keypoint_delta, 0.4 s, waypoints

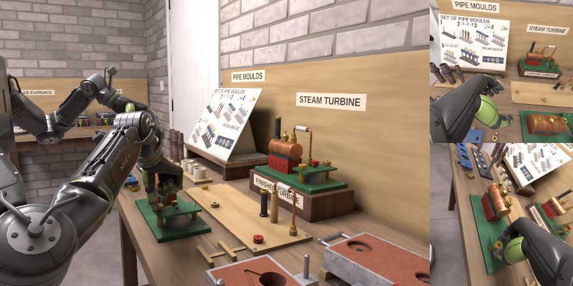R -134 276 705, 1 100 0, 34 0 94, 8, tips 16 30 125, 15 62 126, 7 44 70, -9 39 63, -21 41 57. L -222 138 1004, 45 77 -46, -71 0 -71, 62, tips 15 -8 124, 21 -85 125, 4 -86 126, -13 -86 122, -28 -88 109. Camera 1196, 0 18 98, 100 1 0

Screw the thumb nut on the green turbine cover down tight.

R500500500498500496501500504t490498500i509501500m500500499r500500500l500500500 L500500500t500500500i500500500m500499500r500499500l500501500
